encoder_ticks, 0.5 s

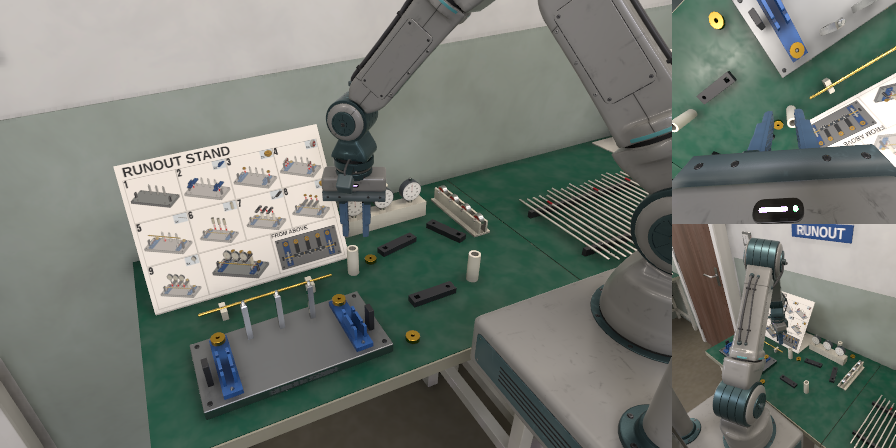R joints -22 34 15 108 -13 39 72, 468 271 151, 1 1 -100, 46 89 1, 26. Torso joints 558. Base. Camera -246 560 668, 79 -28 -55, -37 -93 -6
1799,2436,2219,3281,1896,2486,2870,26,558,0,0,2048

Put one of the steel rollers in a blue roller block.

1999,2408,2234,3362,1868,2441,2591,26,558,0,0,2048
